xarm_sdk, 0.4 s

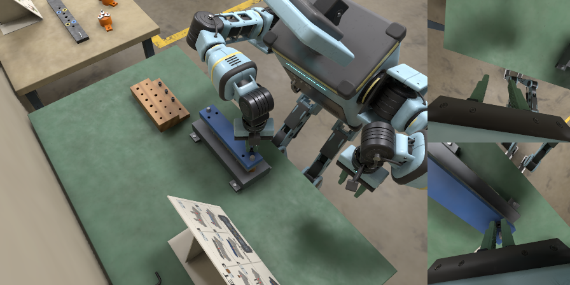R 459 45 129, -1 0 -100, -76 65 0, 12. L 370 333 173, 0 1 -100, 0 -100 -1, 42. Base. Camera 917 437 1028, -35 -44 -82, -76 65 -3
right.set_servo_cartesian([459.0, 45.2, 128.7, 179.8, -0.3, -130.8])
right.set_gripper_position(90)
left.set_servo_cartesian([370.4, 332.7, 172.7, -179.5, -0.2, -0.2])
left.set_gripper_position(326)
base.move(0.0, 0.0, 0.0)

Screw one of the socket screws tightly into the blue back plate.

right.set_servo_cartesian([459.0, 46.4, 127.6, 180.3, -0.5, -185.9])
right.set_gripper_position(3)
left.set_servo_cartesian([370.9, 333.0, 172.6, -179.5, -0.2, -0.2])
